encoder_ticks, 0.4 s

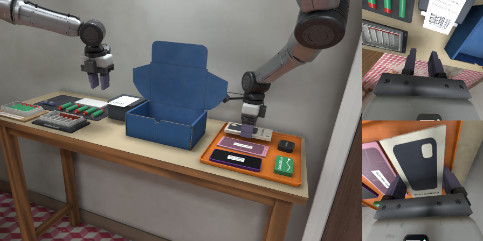R joints 43 27 -87 58 61 -53 -51, 493 -239 850, 0 0 -100, 100 0 0, 80. L joints 18 54 -64 117 33 -73 67, 323 263 980, 12 1 -99, 9 -100 0, 30. Torso joints 623. Base. Camera -431 -326 1228, 87 33 -37, 37 -93 5
2542,2359,1058,2707,2741,1441,1470,80,2252,2659,1321,3379,2419,1216,2808,30,623,0,0,2048

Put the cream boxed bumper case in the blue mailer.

2551,2481,1029,2997,2662,1365,1651,76,2252,2659,1320,3380,2418,1215,2808,30,623,0,0,2048
